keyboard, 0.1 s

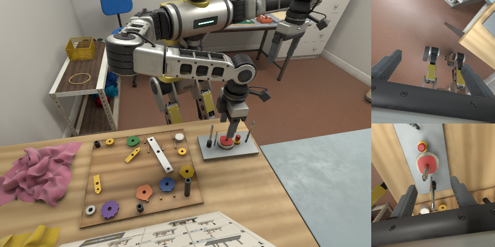R 148 445 436, 0 100 0, 17 0 -99, 62. L 371 316 692, 0 100 0, -84 0 -55, 110. Base. Camera 571, 2 71 71, 100 -2 0

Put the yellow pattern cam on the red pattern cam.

R> a20 r6 s15 x3
